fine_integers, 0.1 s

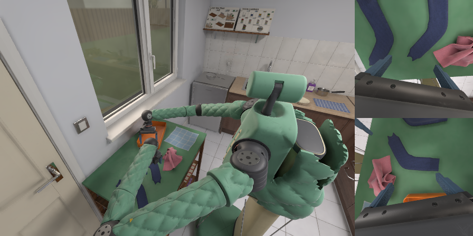R 747 3 948, -23 38 -90, 90 43 -5, 110. L 593 178 937, 0 0 -100, -33 -95 0, 110. Base. Camera 178 721 1824, 34 -74 -58, -90 -43 2
74691,338,94804,-14686,-22842,-2814,11000,59308,17815,93655,-30978,5206,31,11000,0,0,0

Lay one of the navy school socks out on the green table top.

75287,3303,95177,-13232,-24454,-2718,11000,59293,17792,93647,-30981,5210,31,11000,0,0,1
